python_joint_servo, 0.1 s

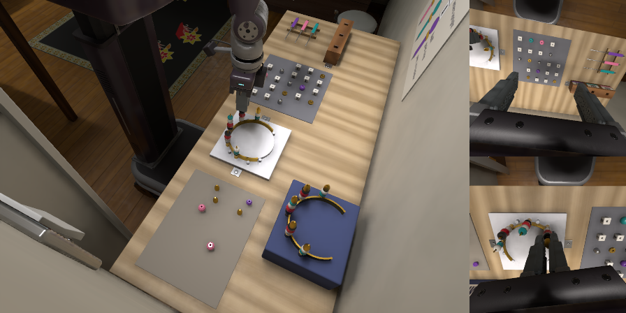R joints -18 15 82 72 -1 11 7, 327 -105 870, -1 -1 -100, -20 98 0, 11. L joints -10 23 2 134 1 20 9, 346 137 1061, 0 0 -100, 0 100 0, 94. Torso joints 831. Base. Camera 518 -566 1398, -22 49 -84, 90 44 3
right.servo_j([-0.309, 0.268, 1.428, 1.253, -0.017, 0.201, 0.123])
right.gripper.move(0.011)
left.servo_j([-0.178, 0.409, 0.041, 2.341, 0.013, 0.352, 0.164])
left.gripper.move(0.094)
torso.move(0.831)
base.move(0.000, 0.000, 0.000)

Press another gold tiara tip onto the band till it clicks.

right.servo_j([-0.308, 0.284, 1.432, 1.243, -0.018, 0.190, 0.123])
right.gripper.move(0.000)
left.servo_j([-0.177, 0.408, 0.041, 2.342, 0.014, 0.351, 0.164])
base.move(0.000, 0.000, 0.001)
